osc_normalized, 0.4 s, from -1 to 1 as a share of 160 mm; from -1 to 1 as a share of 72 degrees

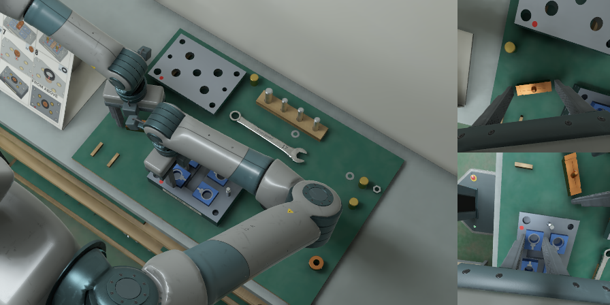R 436 -26 59, 0 0 -100, 100 0 0, 40. L 500 128 35, 0 0 -100, 42 -91 0, 98. Base. Camera -10 -527 1658, 32 25 -92, 57 -82 -3

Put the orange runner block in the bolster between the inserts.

[0.011, -0.018, 0.174, -0.002, 0.006, -0.015, 0.15, 0.000, -0.002, 0.012, 0.000, 0.000, 0.000, -0.09, 0.000, 0.000, 0.000]
